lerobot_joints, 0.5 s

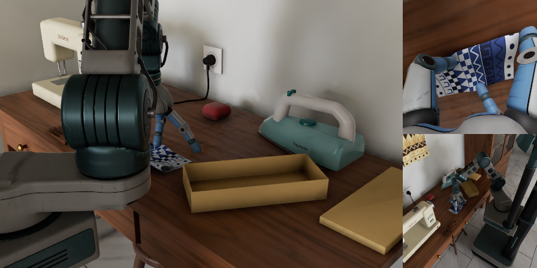R joints 40 -86 28 109 0 43 15, 451 159 27, 0 0 -100, 87 50 0, 59, tips 0 -47 158, 114 0 145, 0 31 157, -114 0 145. Torso joints 507. Camera -127 -642 488, 62 67 -40, 73 -68 -1
{"j1.pos": 40.5, "j2.pos": -85.8, "j3.pos": 27.8, "j4.pos": 109.3, "j5.pos": 0.2, "j6.pos": 42.7, "j7.pos": 15.2, "grip.pos": 37, "thumb_x.pos": 0.0, "thumb_y.pos": -46.9, "thumb_z.pos": 157.8, "index_x.pos": 114.1, "index_y.pos": 0.0, "index_z.pos": 145.4, "middle_x.pos": 0.0, "middle_y.pos": 30.7, "middle_z.pos": 157.3, "ring_x.pos": -114.1, "ring_y.pos": 0.0, "ring_z.pos": 145.4, "t1.pos": 506.8}

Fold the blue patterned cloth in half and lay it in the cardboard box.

{"j1.pos": 40.1, "j2.pos": -86.0, "j3.pos": 28.5, "j4.pos": 110.5, "j5.pos": 0.2, "j6.pos": 41.1, "j7.pos": 26.6, "grip.pos": 36, "thumb_x.pos": 0.0, "thumb_y.pos": -46.9, "thumb_z.pos": 157.8, "index_x.pos": 113.8, "index_y.pos": 0.0, "index_z.pos": 145.6, "middle_x.pos": 0.0, "middle_y.pos": 30.8, "middle_z.pos": 157.2, "ring_x.pos": -113.8, "ring_y.pos": 0.0, "ring_z.pos": 145.6, "t1.pos": 506.7}
